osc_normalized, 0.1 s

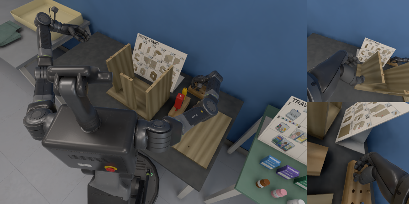R 590 -455 62, 0 0 -100, 76 65 0, 12, tips 15 34 124, 23 61 125, 6 62 125, -10 40 65, -21 40 60. L 619 267 396, -29 -76 -58, -95 17 25, 44, tips 15 -17 124, 21 -77 126, 4 -76 125, -13 -77 122, -28 -79 109. Base. Camera -238 -235 1050, 56 6 -83, 11 -99 0

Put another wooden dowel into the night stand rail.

[0.000, 0.000, 0.000, 0.000, 0.000, 0.000, 0.72, -0.001, -0.021, 0.006, 0.000, 0.017, 0.006, 0.000, 0.000, 0.000, 0.000, 0.001, 0.012, 0.000, -0.003, 0.007, 0.000, 0.000, 0.000, 0.000, 0.000, 0.000, 0.07, 0.000, 0.000, 0.000, 0.000, 0.000, 0.000, 0.000, 0.000, 0.000, 0.000, 0.000, 0.000, 0.000, 0.000, 0.000, 0.000, 0.000, 0.000]
